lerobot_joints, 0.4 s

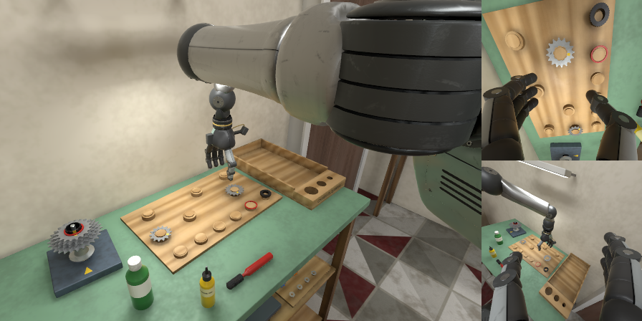R joints 40 52 -4 133 -66 2 165, 513 -113 537, 51 81 -28, 85 -43 31, 126, tips 0 -75 145, 23 74 147, 0 74 147, -23 74 147. L joints 87 23 -110 52 -72 11 137, 661 262 131, -1 0 -100, -96 -28 1, 79, tips 0 49 145, 23 -47 147, 0 -47 147, -23 -47 147. Torso joints 858. Base. Camera -116 427 603, 84 -24 -49, -27 -96 2
{"right_j1.pos": 40.4, "right_j2.pos": 51.9, "right_j3.pos": -4.1, "right_j4.pos": 133.5, "right_j5.pos": -65.8, "right_j6.pos": 1.5, "right_j7.pos": 164.7, "right_grip.pos": 100, "right_thumb_x.pos": 0.0, "right_thumb_y.pos": -75.3, "right_thumb_z.pos": 145.1, "right_index_x.pos": 23.0, "right_index_y.pos": 73.6, "right_index_z.pos": 146.7, "right_middle_x.pos": 0.0, "right_middle_y.pos": 73.6, "right_middle_z.pos": 146.7, "right_ring_x.pos": -23.0, "right_ring_y.pos": 73.6, "right_ring_z.pos": 146.7, "left_j1.pos": 87.0, "left_j2.pos": 23.2, "left_j3.pos": -110.0, "left_j4.pos": 52.1, "left_j5.pos": -71.8, "left_j6.pos": 10.6, "left_j7.pos": 137.4, "left_grip.pos": 63, "left_thumb_x.pos": 0.0, "left_thumb_y.pos": 49.3, "left_thumb_z.pos": 144.8, "left_index_x.pos": 23.0, "left_index_y.pos": -46.9, "left_index_z.pos": 146.9, "left_middle_x.pos": 0.0, "left_middle_y.pos": -47.3, "left_middle_z.pos": 146.8, "left_ring_x.pos": -23.0, "left_ring_y.pos": -46.9, "left_ring_z.pos": 146.8, "t1.pos": 858.2, "forward.pos": 0.0, "left.pos": 0.0, "turn_left.pos": 0.0}

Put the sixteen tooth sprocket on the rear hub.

{"right_j1.pos": 40.4, "right_j2.pos": 51.9, "right_j3.pos": -4.0, "right_j4.pos": 133.6, "right_j5.pos": -65.8, "right_j6.pos": 1.5, "right_j7.pos": 164.8, "right_grip.pos": 100, "right_thumb_x.pos": 0.0, "right_thumb_y.pos": -75.3, "right_thumb_z.pos": 145.1, "right_index_x.pos": 23.0, "right_index_y.pos": 73.6, "right_index_z.pos": 146.8, "right_middle_x.pos": 0.0, "right_middle_y.pos": 73.6, "right_middle_z.pos": 146.8, "right_ring_x.pos": -23.0, "right_ring_y.pos": 73.6, "right_ring_z.pos": 146.8, "left_j1.pos": 79.8, "left_j2.pos": 8.9, "left_j3.pos": -114.0, "left_j4.pos": 30.8, "left_j5.pos": -67.3, "left_j6.pos": 15.7, "left_j7.pos": 132.5, "left_grip.pos": 63, "left_thumb_x.pos": 0.0, "left_thumb_y.pos": 49.4, "left_thumb_z.pos": 144.7, "left_index_x.pos": 23.0, "left_index_y.pos": -47.3, "left_index_z.pos": 146.9, "left_middle_x.pos": 0.0, "left_middle_y.pos": -47.1, "left_middle_z.pos": 146.8, "left_ring_x.pos": -23.0, "left_ring_y.pos": -47.3, "left_ring_z.pos": 146.8, "t1.pos": 858.2, "forward.pos": 0.1, "left.pos": 0.1, "turn_left.pos": 0.0}
